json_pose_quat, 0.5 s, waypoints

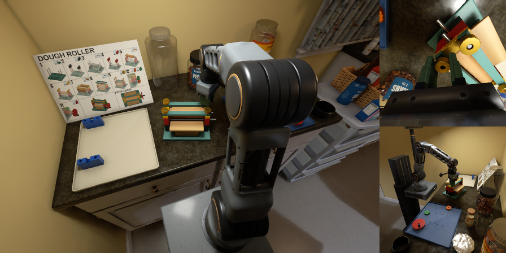R 469 -88 146, 0 0 -100, -61 80 0, 25. Base. Camera 13 142 602, 59 -20 -78, -32 -95 0
{"arm": {"position": [0.469, -0.088, 0.146], "rotation": [0.001, 0.319, -0.948, 0.002], "gripper": 0.025}, "base": [0.000, 0.000, 0.000]}

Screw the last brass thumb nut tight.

{"arm": {"position": [0.468, -0.087, 0.146], "rotation": [0.001, 0.039, -0.999, 0.001], "gripper": 0.037}}
